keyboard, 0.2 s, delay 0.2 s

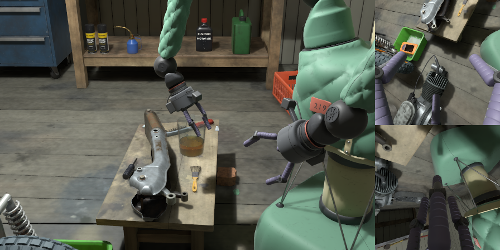R 39 646 1275, 48 83 -29, 43 7 90, 42. L 174 513 860, -50 67 54, 72 -3 70, 102. Camera 891, 0 44 90, 100 1 0

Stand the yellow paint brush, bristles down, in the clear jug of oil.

R> a3 f22 s6 i2 q13 j2
